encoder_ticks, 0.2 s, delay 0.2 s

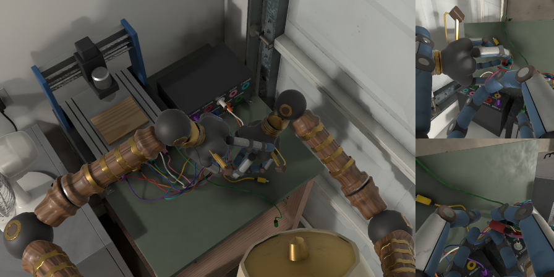R joints 25 47 -54 92 72 -101 -16, 677 11 957, -16 51 -84, 45 80 40, 31, tips 0 -23 179, 28 0 179, 0 27 179, -26 0 179. L joints 45 74 -74 120 77 -81 55, 656 42 1120, 26 -45 -85, -91 17 -37, 0, tips 0 14 162, 123 0 175, 0 -2 162, -116 0 177. Torso joints 355. Base. Camera 4 114 2301, 50 -2 -87, -9 -100 -3
2338,2579,1431,3089,2865,898,1867,31,0,-23,179,28,0,179,0,27,179,-26,0,179,2562,2884,1205,3413,2924,1128,2678,0,0,14,162,123,0,175,0,-2,162,-116,0,177,355,0,0,2048

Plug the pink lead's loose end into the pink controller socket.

2338,2578,1431,3089,2866,899,1866,25,0,-14,179,30,0,178,0,30,179,-16,0,179,2562,2884,1205,3413,2924,1128,2678,0,0,7,157,129,0,170,0,7,154,-116,0,177,355,0,0,2048
